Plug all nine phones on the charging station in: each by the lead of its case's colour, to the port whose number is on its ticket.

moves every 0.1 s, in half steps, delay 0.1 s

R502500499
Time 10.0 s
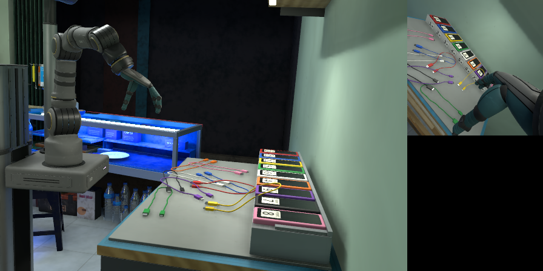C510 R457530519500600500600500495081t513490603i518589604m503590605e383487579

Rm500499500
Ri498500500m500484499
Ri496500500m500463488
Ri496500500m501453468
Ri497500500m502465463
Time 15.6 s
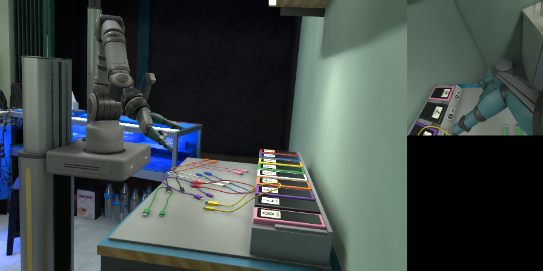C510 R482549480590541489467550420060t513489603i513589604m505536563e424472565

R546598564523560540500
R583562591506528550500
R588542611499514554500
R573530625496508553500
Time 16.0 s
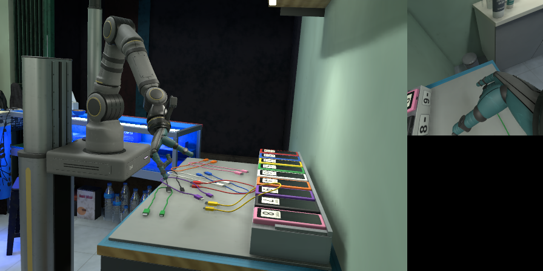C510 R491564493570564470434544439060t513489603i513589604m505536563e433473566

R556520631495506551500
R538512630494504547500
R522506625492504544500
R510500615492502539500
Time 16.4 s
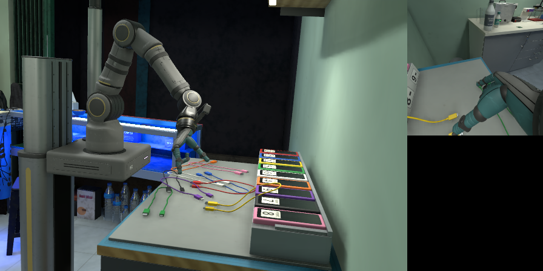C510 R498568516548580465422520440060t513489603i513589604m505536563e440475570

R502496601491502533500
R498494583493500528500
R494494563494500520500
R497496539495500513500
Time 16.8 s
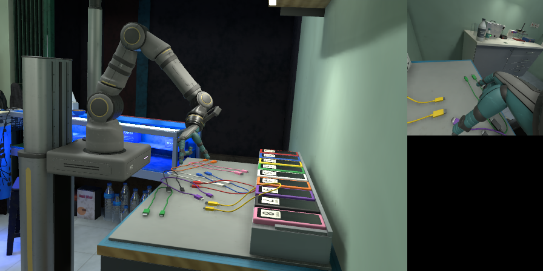C510 R497567532533586461420503440060t513489603i513589604m505536563e443476574

R499498521
R501500506499500503500
R500500500501500502500
hold
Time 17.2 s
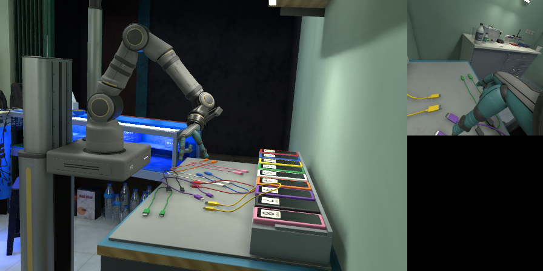C510 R497567535530586460420500440060t513489603i513589604m505536563e444476574

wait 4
R501498497
hold
hold
hold
R499528498t500503501i500497501
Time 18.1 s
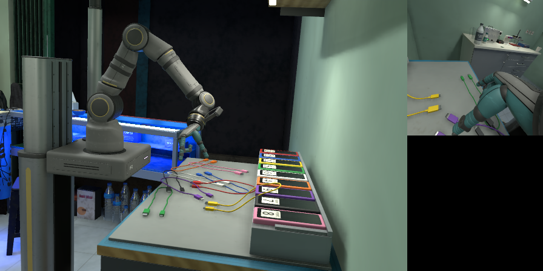C510 R497567534530587460420500440060t513489603i513589604m505536563e444476574

R499558498t500508501i500492501e537518504
R499590498t500511497i500489496
R502602499t500512492i500487489
R500596500t500511487i500489487
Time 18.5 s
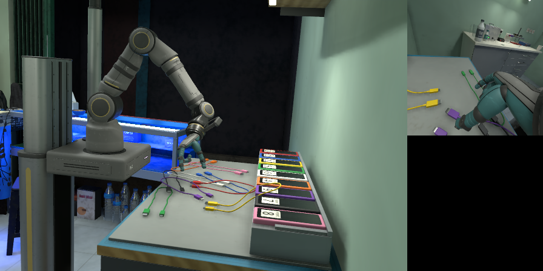C510 R497580534530587460420500440041t513502601i513575600m505536563e453481575

R499578498t500510489i500490491
R500548500t501511493i501490496
R500522500t501510497i501490499
Rt500506499i500495500
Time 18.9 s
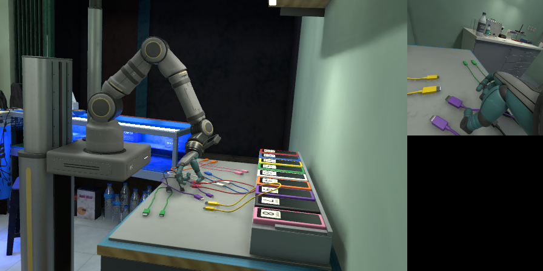C510 R497590534530587460420500440022t514515591i514562592m505536563e460486574

Ri500496500
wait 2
Rt501503500
R504504494502498499500t500499500i500499500
R517520479505488496500t500502500i500496499m500500498
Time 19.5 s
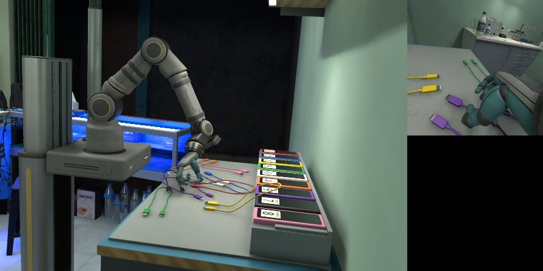C510 R497591534530587460420500440015t514519590i514558592m505536563e460486574

R528536465506478493500i500499500m500501499
R528546467506478493500i500498499
R520544477505486496500t501501500i500502500
R508530489
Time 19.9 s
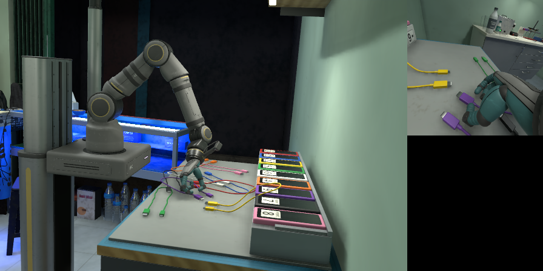C510 R502598529537587467427505432014t514520590i514556591m505537562e463489572

R503514496
hold
Rt500501500
Ri499501501
Ri499501502
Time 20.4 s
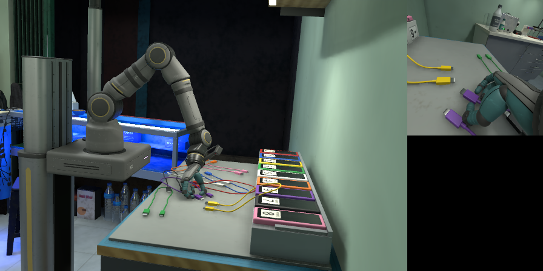C510 R502599529538587467428505431013t514521591i514557591m505537562e464490572

hold
Ri499502502
Rt500503500i500499501
Rt500505500i500496501
hold
R502502499t500503500i500495500
Rt500502500i500495500
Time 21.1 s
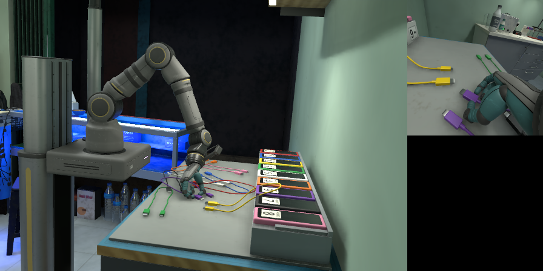C510 R502599529537587467428505431008t514525591i515555592m505537562e464490572

Rt500502500
Rt500498500i500499500
Rt500501498i500497498
Rt501504497i501494497m500500497
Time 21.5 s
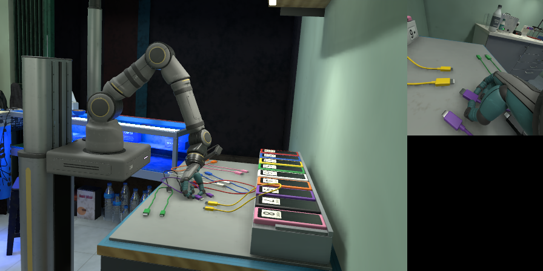C510 R502599529538587467428505431007t514525591i515553592m505537562e464490572

Rt501506497i502493497
Ri501494498
Rt500506498i501493498m500500497
R502496499t500505498i500494498
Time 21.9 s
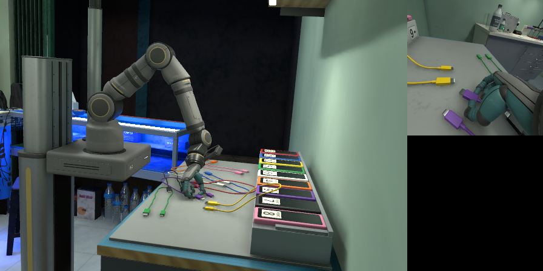C510 R502599529538587467428505431005t515527589i516551591m505537559e464490572

R501480497500498500500t500506498i501493497m500500497
R500458491t500505498i501494497m500500498
R501430475500494500500t500502499i500497498m500500498
R503412454500490500500i500497499m500500498
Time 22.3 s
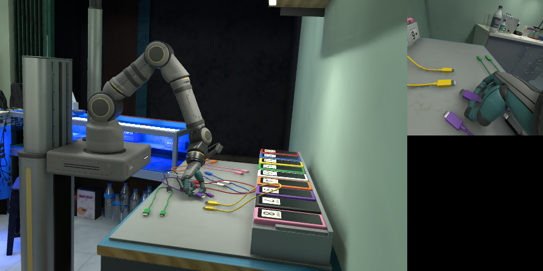C510 R502595528538587468429505430005t515527590i515551591m505537556e460486572

R508418423498482501500
R512436399498478501500
R513464379498474501500
R514482371498474501500
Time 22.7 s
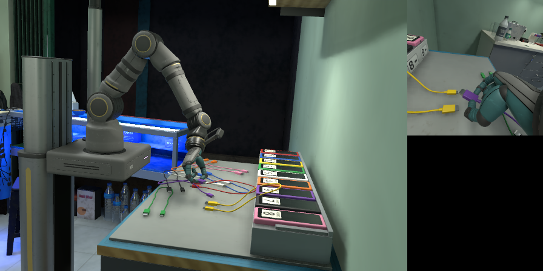C510 R504582515541587472436505423005t514526590i515551591m505537554e452481567

R514496367498474501500t501504499i501496498m500500501
R515498369496472500500i501495498m500501500
R515500369496472500500t501505499
R515500369497472499500t500506498i501494497m500501499
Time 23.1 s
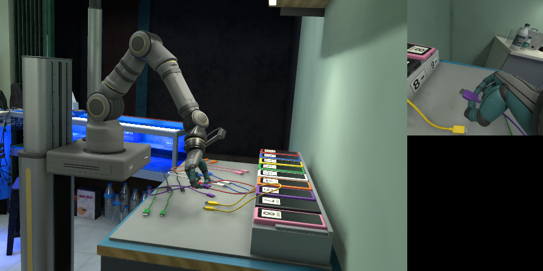C510 R507580492544587478450503414005t515526590i515551591m505537554e454485559

R514502367498474501500t500507498i501493497
R516504366498472501500t500508497i501492496
R516516371497472499500
R518532379497472499500
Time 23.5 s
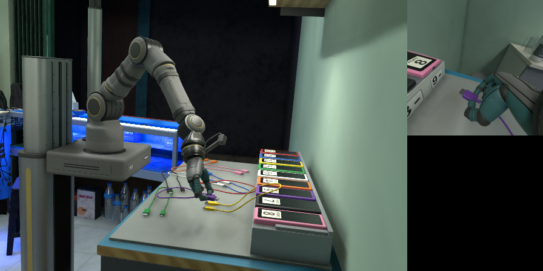C510 R509581469547587484465502406005t515526590i515551592m505538553e455492545

R531554401497478499500
R545568428497482499500
R559560456
R557540475
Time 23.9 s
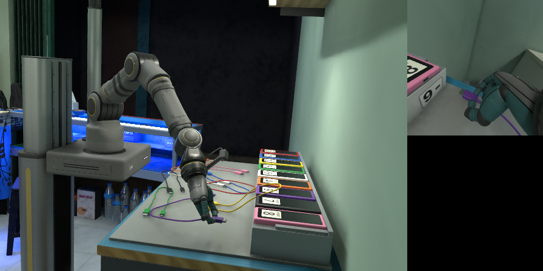C510 R515590453548587490478501402005t514526590i515551592m505538553e456507532

R540520490
R521508497t501506498i501493497m500500499
Rt501505498i501494497
Rt501503499i501496498
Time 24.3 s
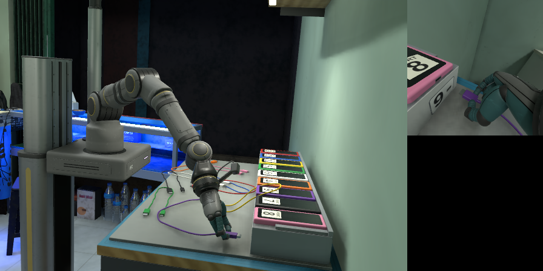C510 R521594451549587490479501402005t515526590i515551592m505538553e457512530

Rt500503499m500499501
hold
hold
R499500503
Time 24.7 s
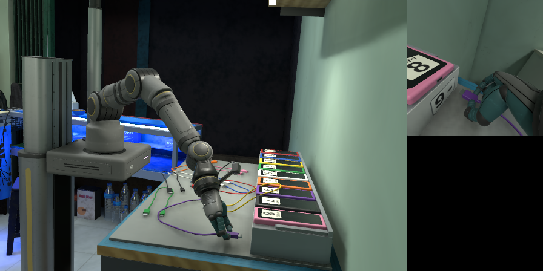C510 R522594450549587490479501402005t515526590i515551592m505537553e457512530

hold
hold
hold
R511498499499492503500
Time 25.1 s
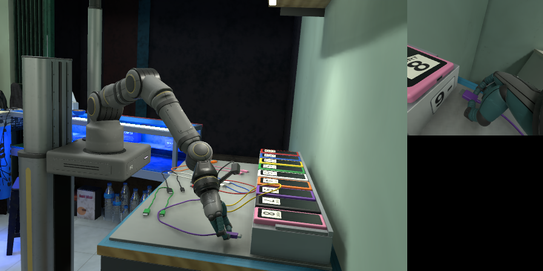C510 R521594451549587490479501402005t515526590i515551592m505537554e457512530

R519496498498484505500
R523496498498484505500
R522498496499488503500
R519498498498492501500
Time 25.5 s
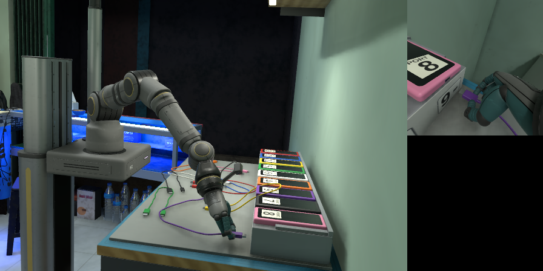C510 R525594451547588493487499401005t515526590i515551592m505537554e456514528

R514500498
R511498499
R508500498500500500500
hold
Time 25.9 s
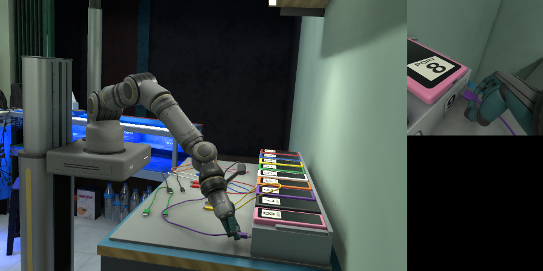C510 R527594450547588494489499401005t515526590i515551592m505537554e456516527

hold
R503500501
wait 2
Rt501507498i501493496m500500502
R503498501500502500500t502512495i502488493
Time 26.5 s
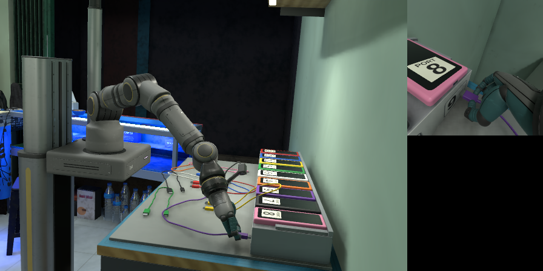C510 R527594450547588494489499401005t514526590i515551592m505537554e456517527

R504498500500506500500t503518491i504484489m501500500
R509498500500512500500t503520489i504482487
R511500499502514499500t504522487i505480485m500501498
R513498498504516500500
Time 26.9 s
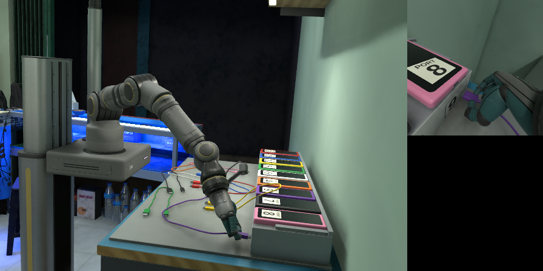C510 R528593450547588492484499401005t514526590i515551591m506537554e457518528

R514498498506516499500
R515498499508516498500
R513500500
hold
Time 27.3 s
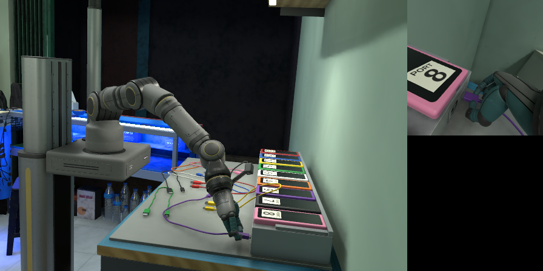C510 R528593450546588490475503403005t512527590i515551592m505538553e458520528

hold
R512500501
hold
R512500501500500500500t505517492i504484490
R507500501t502506498i501494497
R504502503t500499500i500501500
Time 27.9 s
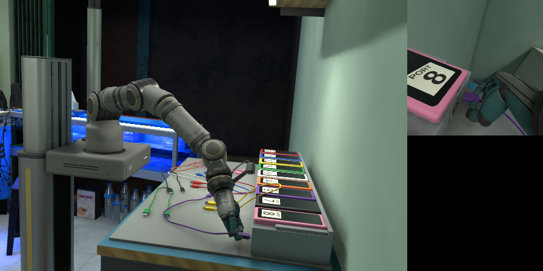C510 R529593450547588490474503404005t512527590i515551592m505538553e458521528

R495502503497496499500t500498500
R488504503497492499500t500497500i500502500
R479502503495486498500t500497500i500503500
R473502504494484496500t500497500
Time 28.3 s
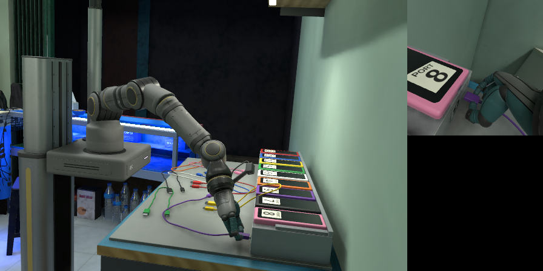C510 R528594450548588491477502403009t512524590i515553592m505538553e457518528

R480502505495486498500i499503500
R488502503t501500500m500499504
Rt502501500i500501500m500498506
Rt502501500m500499506
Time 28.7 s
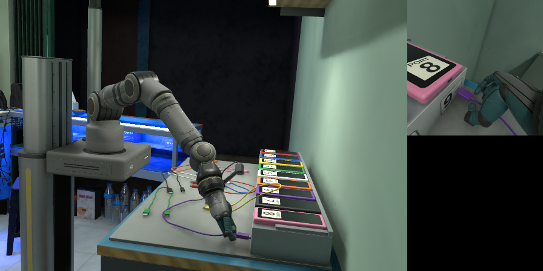C510 R525594451549587492484500401011t512523590i514556592m505537557e456514529

Rt502500500m500500505
Rt501502500i500497500m500500504
R499500503499502498500t501505500i500495500
R500500504i501495500
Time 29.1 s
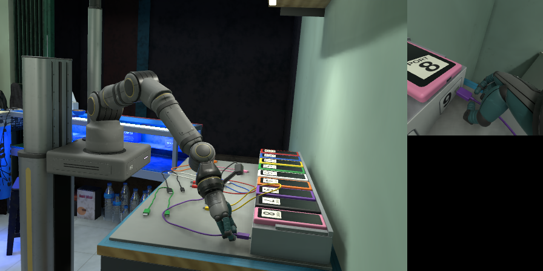C510 R525594451549587492484500401009t514524590i515555592m505536562e456514529

R501500506i501495500
R502500504i500495500
Rt500501500i500495500
Rt500502500i500495500
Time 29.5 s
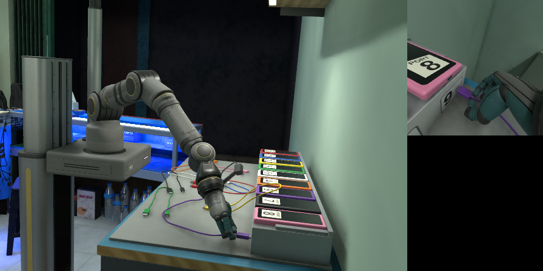C510 R525594451550586491483500401002t515528590i515548592m505536562e457514530

R502500499t500503500i501495499
Rt500504500i501496499
R506500499502502499500t500499500i500499500
R509498500t501504497i501495497m500500499
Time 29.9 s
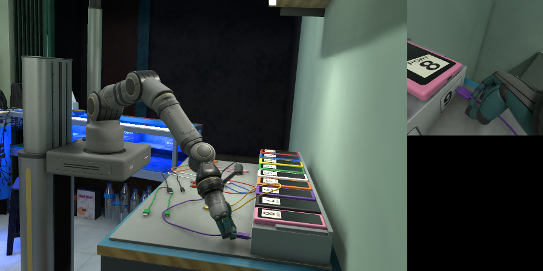C510 R525594451550586491483500401000t514530591i516545592m505536562e457514529

R513498498504506500500t501509495i502491494m500500497
R514498498506508499500t502512494i503488493
R518498496506512499500m500500497
R520500499508512498500i502490494m500500497
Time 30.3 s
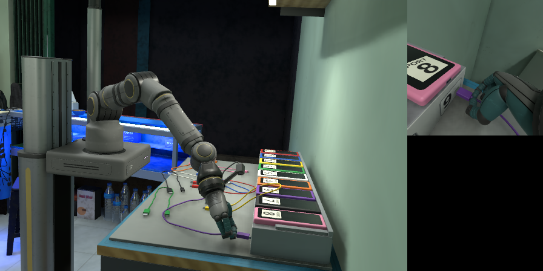C510 R525594451549587491478502402000t514531589i516543591m505536560e456516528

R522500500508512498500
R520502499508512498500i502490494m500500497
R522498500505512497500
R524498500505510497500
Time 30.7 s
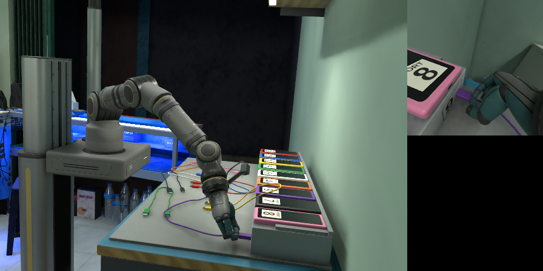C510 R526594450549587491471507405000t514531590i516543591m505536556e457519527

Rm500500498
R524498500504502498500
hold
Rm500501499
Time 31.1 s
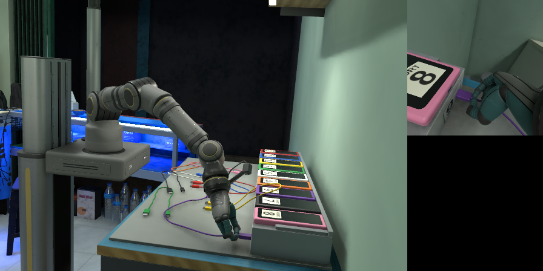C510 R526594450549587491467509406000t513531590i516543590m505536554e457520527

hold
hold
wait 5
R512498503t503510495i502491495
R504498505t502504498i501498498m500500502
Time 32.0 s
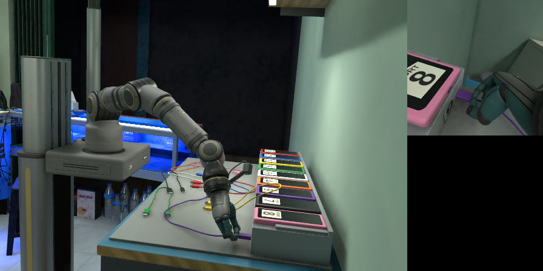C510 R526594450549587491467510406000t513531590i516543590m505537553e457520527

R501498506t501496500i499508500m500499506
R498496505t501490501i498514501m500499508
R483484506t501489501i498513501
R467466509t501489502m500500504e487446515
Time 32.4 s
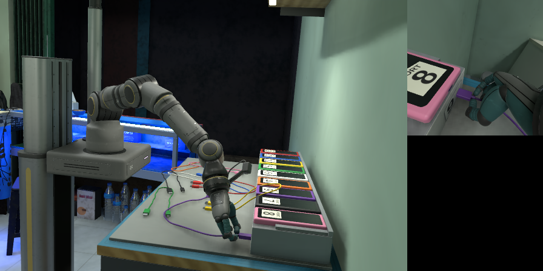C510 R526594451550586492467510406010t514524590i515555591m506536561e456517527

R461436525500502500500t500496501i499502501e480416527
R469416546t500500501
R486418578498504501500t500502500
R499438605499506503500i500500499
